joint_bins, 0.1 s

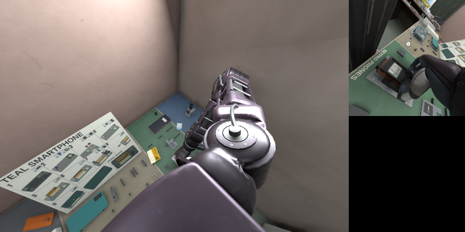R joints 64 64 -143 118 -2 -8 28, 176 -192 27, -2 -5 -100, 2 100 -5, 24, tips 13 14 91, 13 64 92, 5 38 54, -9 35 48, -18 35 44. Torso joints 801. Base. Camera 101 -52 708, 40 -38 -84, -69 -72 0

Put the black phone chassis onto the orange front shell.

128 128 128 128 128 128 128 30 128 128 128 128 128 128 128 128 128 128 128 128 128 128 128 128 128 128 128
